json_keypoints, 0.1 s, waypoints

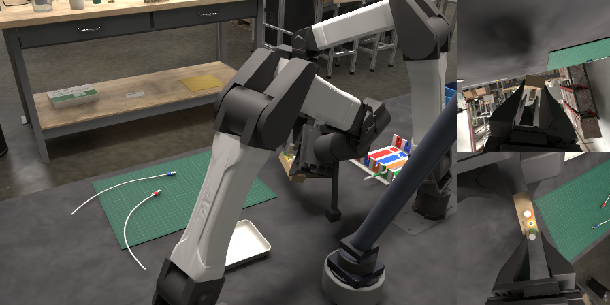R 326 -127 90, -9 42 -90, 34 87 37, 27. L 257 -98 57, 83 -7 -56, 32 88 36, 31. Camera -334 463 581, 73 -46 -51, -54 -84 -1
{"right": {"points": [336.7, -178.1, 198.2, 317.7, -147.5, 81.4, 333.4, -107.0, 98.8]}, "left": {"points": [158.2, -89.8, 123.8, 265.4, -75.4, 65.9, 249.2, -120.4, 47.4]}}

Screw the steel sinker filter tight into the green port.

{"right": {"points": [337.5, -154.5, 206.0, 330.5, -146.4, 84.3, 320.2, -102.6, 96.7]}, "left": {"points": [157.8, -89.9, 123.3, 263.8, -79.5, 64.2, 250.7, -116.7, 49.3]}}
